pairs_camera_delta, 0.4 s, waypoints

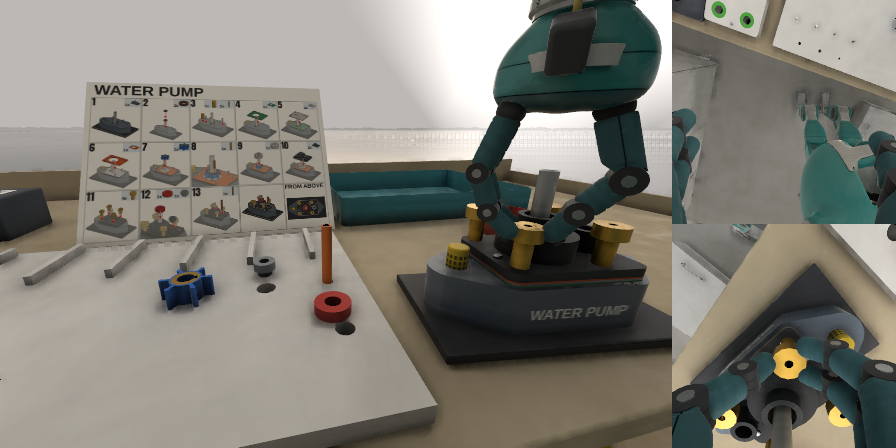R 165 -1 237, 1 95 31, -82 -17 54, 15, tips 0 -15 144, 12 17 146, -12 17 146. L -355 -197 -84, 0 95 31, 88 -15 46, 126, tips 0 75 145, 12 -74 147, -12 -74 147. Base. Head -29 18. Camera 185, 0 -95 -31

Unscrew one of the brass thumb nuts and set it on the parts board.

R: position x=-1 y=+0 z=+1 rotation rx=-0.3 ry=-50.1 rz=-16.5 grip=-15 thumb thumb_x=+0 thumb_y=+13 thumb_z=-6 index index_x=+0 index_y=-11 index_z=-4 middle middle_x=+0 middle_y=-12 middle_z=-5 | L: position x=+0 y=+0 z=+0 | base forward=+0 left=+0 turn_left=+0.0 | head pan=+0.2 tilt=-0.1
